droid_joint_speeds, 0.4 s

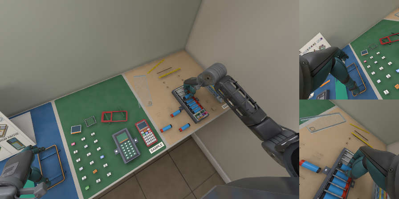R joints -16 31 7 117 28 -82 10, 383 -375 873, -31 0 -95, 95 -4 -31, 4, tips 15 34 124, 16 62 126, 6 45 63, -10 43 55. L joints -31 46 9 142 26 -71 32, 368 312 980, 0 1 -100, -100 0 0, 96, tips 15 12 123, 21 -106 124, 4 -106 125, -13 -107 122. Torso joints 452. Base. Camera 184 50 1499, 39 -30 -87, -51 -86 7

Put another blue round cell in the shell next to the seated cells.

[-0.02, -0.02, -0.03, -0.01, -0.07, 0.02, 0.04, 1.00, 0.000, 0.000, 0.000, 0.000, 0.000, 0.000, 0.000, 0.000, 0.000, 0.000, 0.000, 0.000, 0.00, 0.00, 0.00, 0.00, 0.00, 0.00, 0.00, 0.00, 0.000, 0.000, 0.000, 0.000, 0.000, 0.000, 0.000, 0.000, 0.000, 0.000, 0.000, 0.000, 0.000, 0.000, 0.000, 0.000]
